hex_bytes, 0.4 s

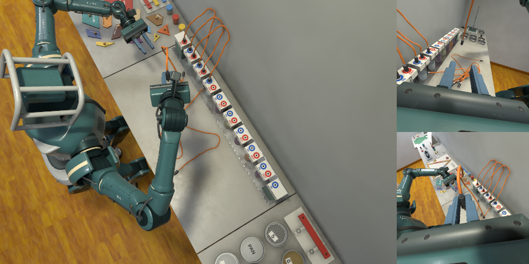R -62 858 438, -12 50 86, 99 1 14, 13. L -174 1157 721, 61 20 -77, -78 1 -62, 30. Base. Camera 1429, 4 96 29, 100 -4 0

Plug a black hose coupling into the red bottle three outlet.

800800800800800800FF7800800800800800800B91800800800
